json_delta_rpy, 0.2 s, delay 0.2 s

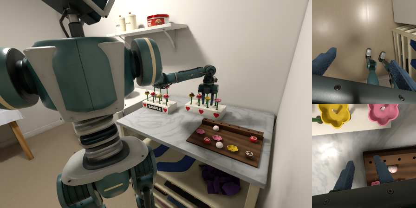R 172 -645 134, 0 0 -100, -82 -57 0, 41. L 473 317 269, 0 0 -100, 0 -100 0, 110. Base. Camera -513 -33 508, 87 -32 -38, -38 -92 -8

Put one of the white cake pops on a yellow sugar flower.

{"right": {"position": {"x": -41.7, "y": 11.4, "z": -19.0}, "rotation": {"roll": -0.1, "pitch": -0.2, "yaw": 2.4}}}
